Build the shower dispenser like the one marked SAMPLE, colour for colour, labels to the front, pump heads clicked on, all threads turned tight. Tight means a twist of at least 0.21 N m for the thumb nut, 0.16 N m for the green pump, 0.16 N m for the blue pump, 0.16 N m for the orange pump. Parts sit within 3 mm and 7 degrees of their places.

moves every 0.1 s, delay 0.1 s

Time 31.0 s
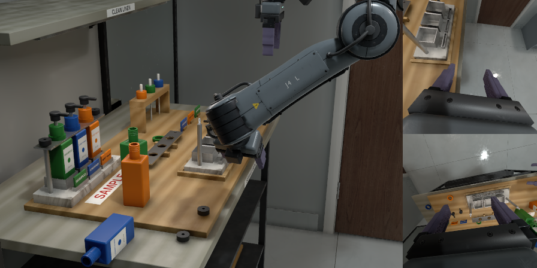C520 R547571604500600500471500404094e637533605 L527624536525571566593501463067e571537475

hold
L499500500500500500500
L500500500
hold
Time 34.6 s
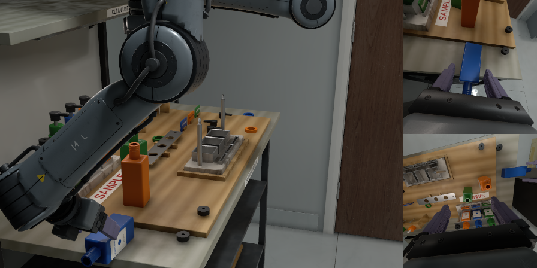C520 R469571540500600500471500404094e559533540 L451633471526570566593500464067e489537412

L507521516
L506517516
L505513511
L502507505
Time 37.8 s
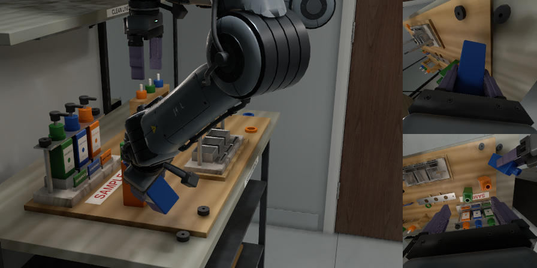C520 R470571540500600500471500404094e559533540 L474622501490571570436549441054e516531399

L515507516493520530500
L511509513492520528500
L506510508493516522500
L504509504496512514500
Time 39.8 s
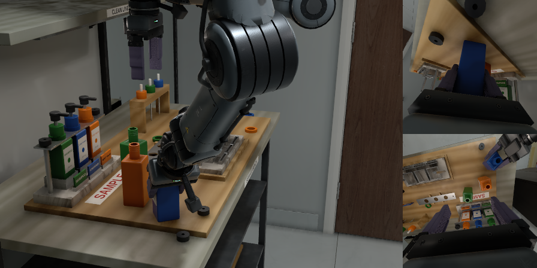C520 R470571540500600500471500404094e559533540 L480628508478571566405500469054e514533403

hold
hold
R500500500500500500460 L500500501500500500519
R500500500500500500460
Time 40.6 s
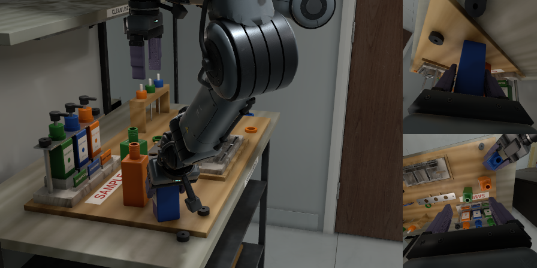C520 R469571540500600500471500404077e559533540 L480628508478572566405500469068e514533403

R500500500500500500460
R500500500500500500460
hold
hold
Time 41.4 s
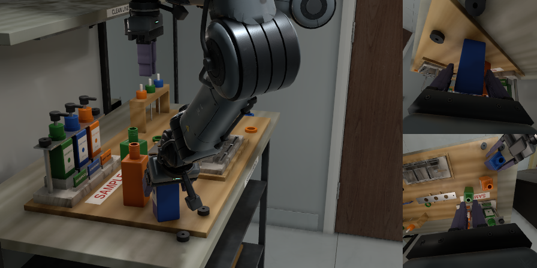C520 R470573543500600500475500403015e559533539 L480626506478571567405500469073e515533402

R505529541500479500500 L507474477
R505532547500476500500 L503472474499496498500
R505532550501475500500 L496470471496491495500
R506533550501475500500 L486471467493485491500
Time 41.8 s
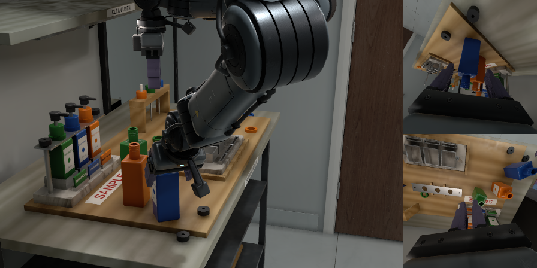C520 R472585561500600499507499400015e557532529 L482614495477573564406502465073e519527389

R506533550501475501500 L477474465490478488500
R505533551501475501500 L471477463488475486500
R505533551501475500500 L469480460487474485500
R503532551501475500500 L466484457488474485500
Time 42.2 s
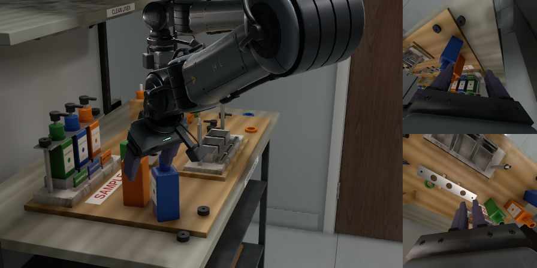C520 R475600582500600500544500410015e547535527 L472603479475586544424510436073e526520382

R500532550500473500500 L465489456488474485500
R492530544500471500500 L464494456488476485500
R481526537501470501500 L463497455489477486500
R467519523501471501500 L465499454489477487500
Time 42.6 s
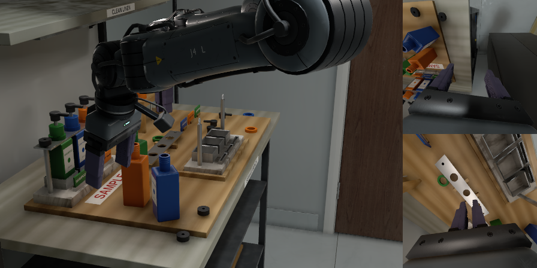C520 R473614603500600499577499436015e537537542 L457598460483597519455510411073e529522388

R455512508500472500500 L468499455489478487500
R459510499500478500500 L473498464491482489500
R474512498500487500500 L480499475493487492500
R491511498500495500500 L490500486496493495500
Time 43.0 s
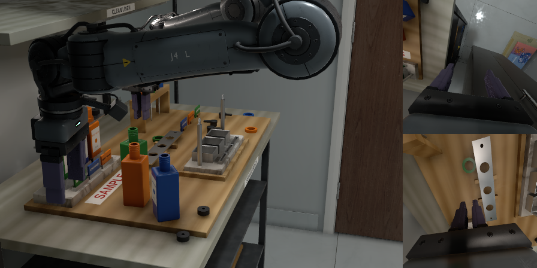C520 R456620606500600500595500469015e526535560 L444597443497600503485502401073e531529412

R497504499 L496500495
hold
R500500500
hold
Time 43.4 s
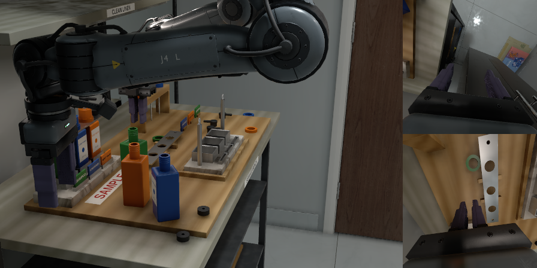C520 R455622606500600500596500471015e524535563 L442597440500600500489500401073e528530414

B499497500
B498488500
B496477500
B494467499
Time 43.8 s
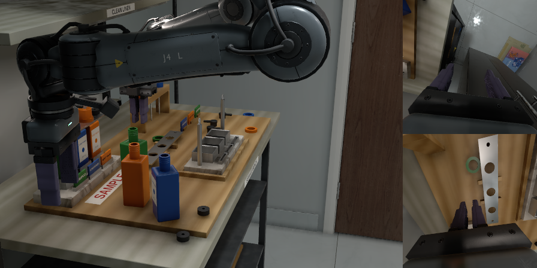C520 R456623609500600500596500471015e525535565 L444597443500600500488500401073e529530416

B492458499
R501500501500499500500 B490450500
B489444500
B488440499
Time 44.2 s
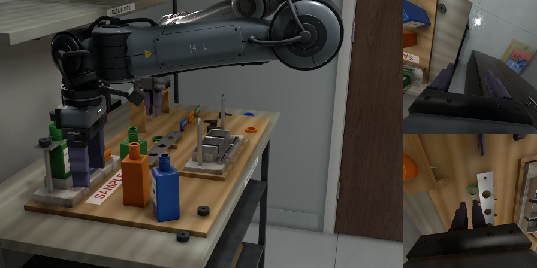C520 R467622630500600500596500471015e537535586 L455597464500600500488500401073e540530438

B488437499
B488435499
B488436499
B488438499
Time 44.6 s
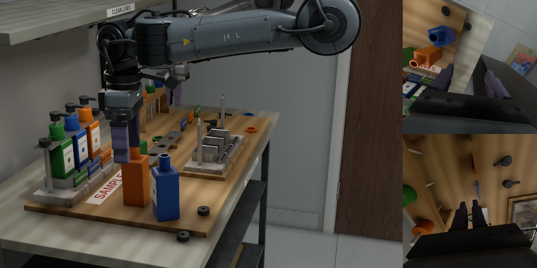C520 R481622656500600500596500471015e550535612 L468597490500600500488500401073e553530463

B489442499
B490448499
B491456500
B493465500
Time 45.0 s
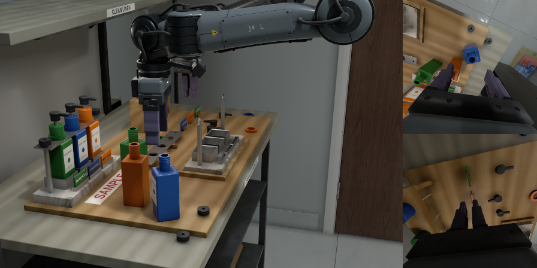C520 R492622675500600500596500471015e559535629 L478597509500600500488500401073e562530480

R499500498 B495474500
B497484500
hold
hold
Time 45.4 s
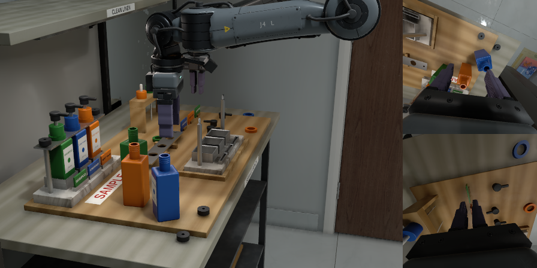C520 R497622684500600500596500471015e565535640 L483597518500600500488500401073e568530491

hold
hold
hold
hold
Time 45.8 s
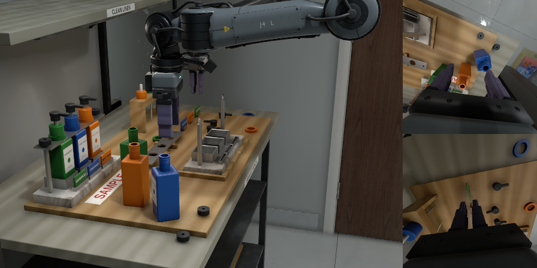C520 R496622683500600500596500471015e565535639 L483597518500600500488500401073e568530491

R500502501
R500510504
R500519507
R500521507
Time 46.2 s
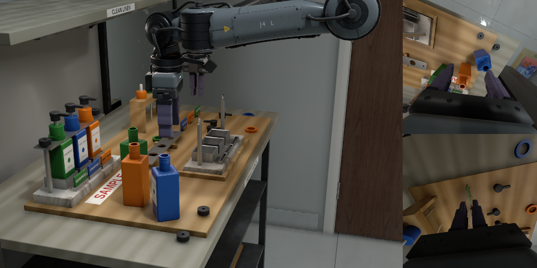C520 R496625684500600500596500471015e565534641 L483597518500600500488500401073e568530491

R501518504
R501511502
hold
hold
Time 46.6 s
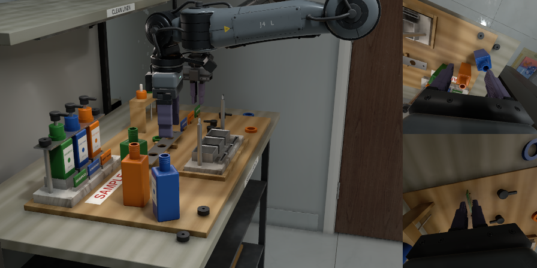C520 R497632686500600500596500471015e561533645 L483597518500600500488500401073e568530491

hold
hold
hold
R499500500
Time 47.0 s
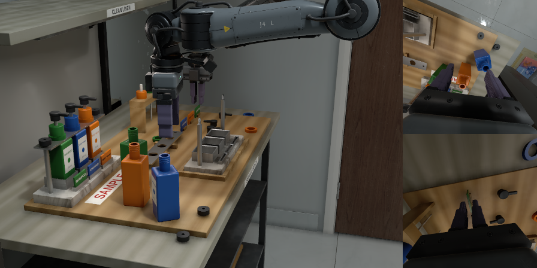C520 R497632686500600500596500471015e561533645 L483597518500600500488500401073e568530491

R499500499
hold
hold
hold
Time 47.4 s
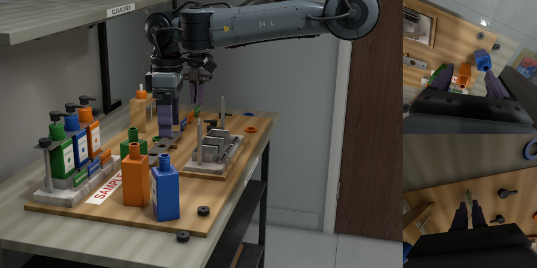C520 R496632686500600500596500471015e561533645 L483597518500600500488500401073e568530491

R500508500500499500500
R500516499500498500500
R500516499
R500512500501499500500
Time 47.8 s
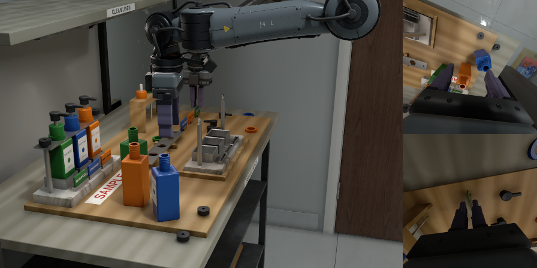C520 R496636685500600500596500473015e559532646 L483597518500600500488500401073e568530491

R500507500
hold
hold
hold
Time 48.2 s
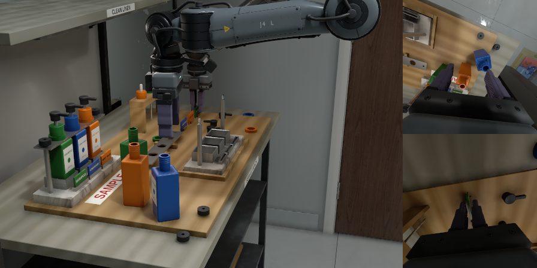C520 R496639685500600501596500473015e557531647 L483597518500600500488500401073e568530491

R500500500
hold
R500500501
hold
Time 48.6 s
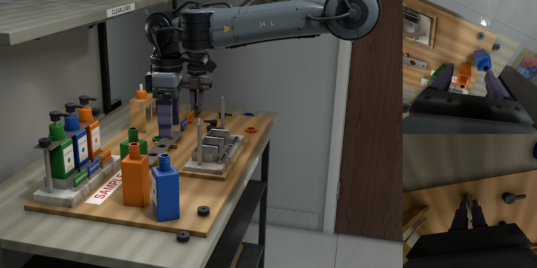C520 R496639686500600501596500473015e557531647 L483597518500600500488500401073e568530491

hold
hold
R500500500500500500485
hold
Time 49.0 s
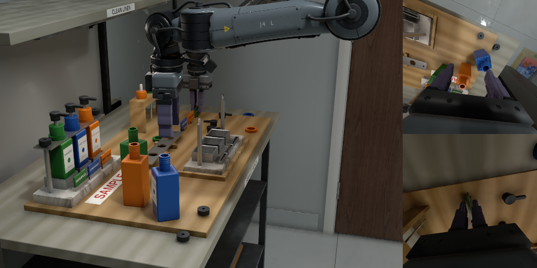C520 R496639686500600501596500473015e557531647 L483597518500600500488500401073e568530491

hold
hold
hold
hold
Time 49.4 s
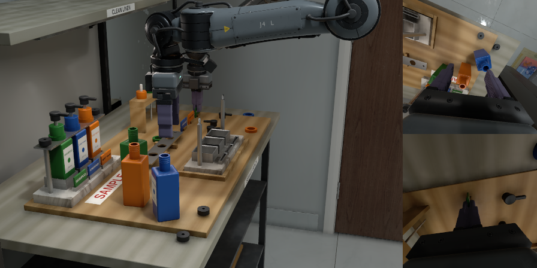C520 R496639686500600501596500473002e557531647 L483597518500600500488500401073e568530491

R500493499
R500480498
R500474486
R499476465
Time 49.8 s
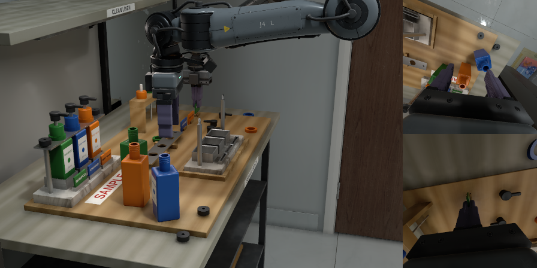C520 R496633685500600501596500473002e560532646 L483597518500600500488500401073e568530491

R499482448499500500500
R499486441e522508465
R498488441e519506468
R497490439
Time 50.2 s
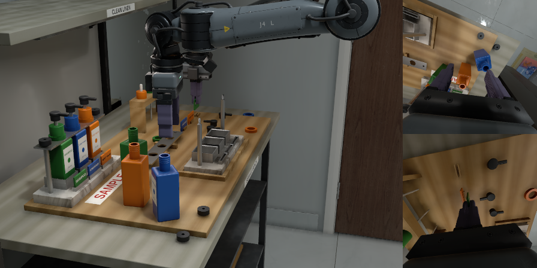C520 R496625663500600500596500473002e571536633 L483597518500600500488500401073e568530491

R499490440
R501491440
R504493441500501500500
R507495441
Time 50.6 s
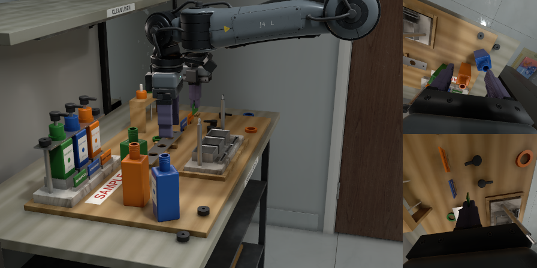C520 R495621636500600500596500473002e579537624 L483597518500600500488500401073e568531491

R510497441
R514499442
R517501443
R519503444
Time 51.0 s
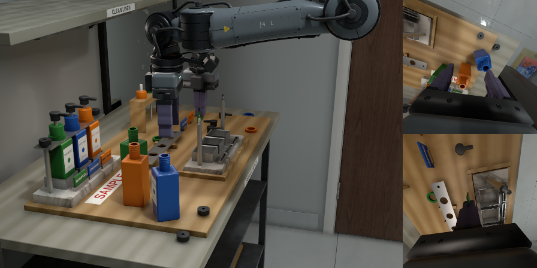C520 R500620611500600501596500472002e585536624 L483597518500600500488500401073e568531491

R519504444
R520504444499501500500
R521506445
R520509447e491502491
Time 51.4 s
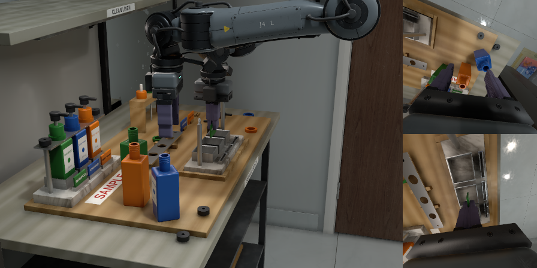C520 R509621586500600500596500471002e585536625 L483597518500600500488500401073e568531491

R514513460e490502488
R507518479e492502488
R502517495
R501508499
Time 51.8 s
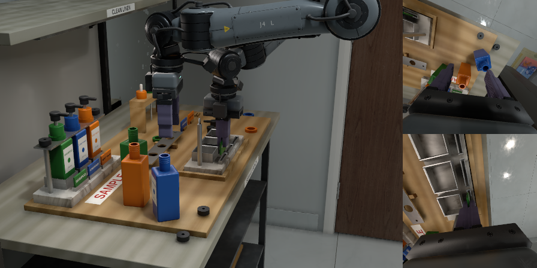C520 R514628572500600500596500471002e581537621 L483597518500600500488500401073e568530491

hold
hold
hold
R500501500
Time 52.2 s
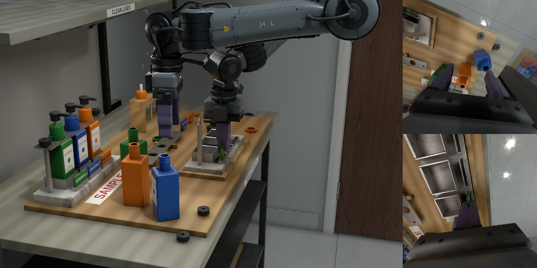C520 R514629572500600500596500471002e581537620 L483597518500600500488500401073e568530491

R500502500
R499503500
R499504500
R500505500
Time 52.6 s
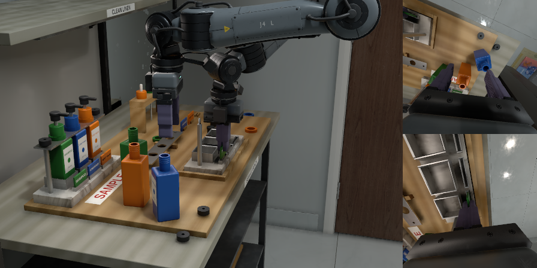C520 R514630572500600500596500471002e581537620 L483597518500600500488500401073e568530491

R500505500
R500498500
hold
hold
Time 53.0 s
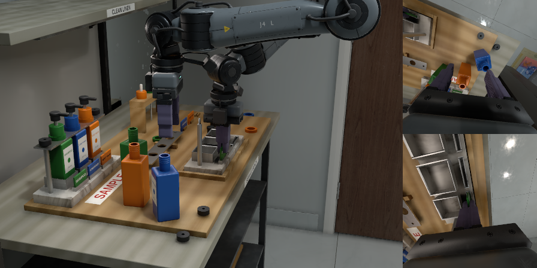C520 R514630571500600500596500471002e580537620 L483597518500600500488500401073e568530491

hold
hold
hold
R500497500
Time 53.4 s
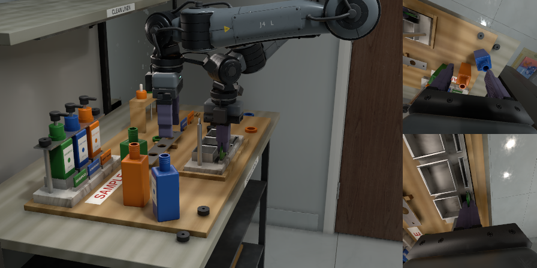C520 R514630572500600500596500471002e581537620 L483597518500600500488500401073e568530491

R500495500
hold
R500499500
hold
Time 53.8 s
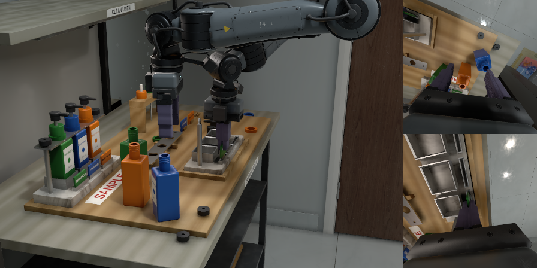C520 R514629572500600500596500471002e581537620 L483597518500600500488500401073e568530491

hold
hold
R500502500
R500504500
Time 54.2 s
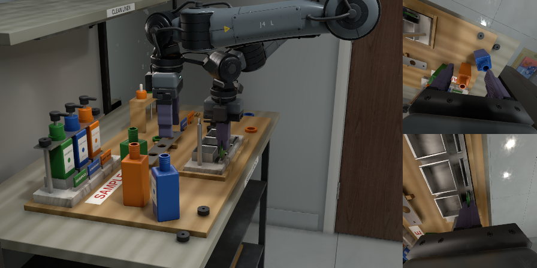C520 R514629572500600500596500471002e581537620 L483597518500600500488500401073e568530491

R500505499
R500505500
R500504500
R500504500
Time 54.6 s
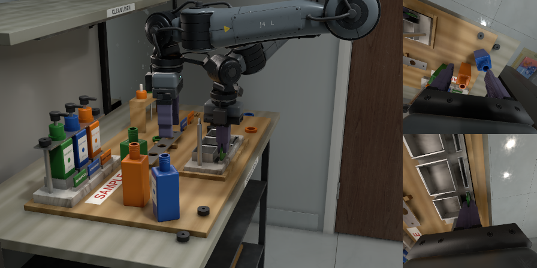C520 R514631572500600500596500471002e580537620 L483597518500600500488500401073e568530491

R500505500
R500504500
hold
R500501499
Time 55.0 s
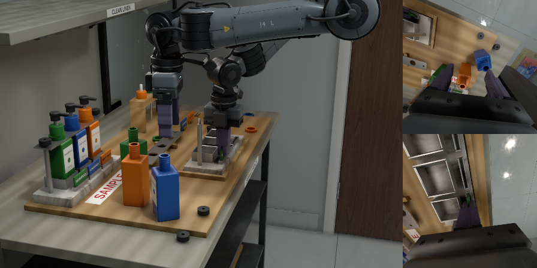C520 R514633572500600500596500471002e580537619 L483597518500600500488500401073e568530491

hold
hold
R500500500500500500500
hold
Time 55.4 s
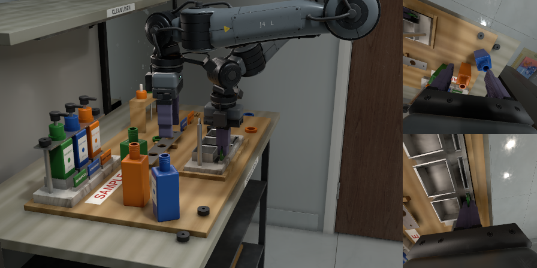C520 R514633571500600500596500471002e580537619 L483597518500600500488500401073e568530491

hold
hold
R500500500500500500512
hold
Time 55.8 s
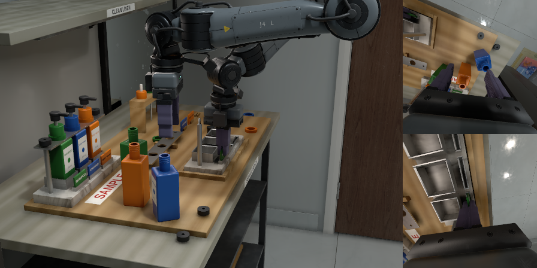C520 R514633572500600500596500471002e580537619 L483597518500600500488500401073e568530491

hold
hold
hold
hold
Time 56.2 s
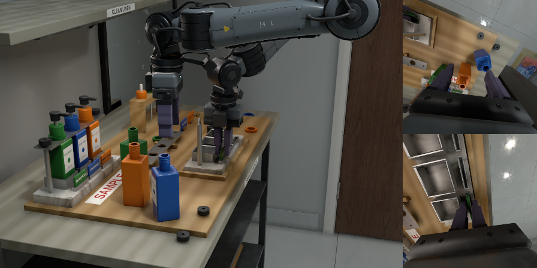C520 R514633572500600500596500471014e580537619 L483597518500600500488500401073e568530491

R500495500
R499483501
R496476509
R489482530
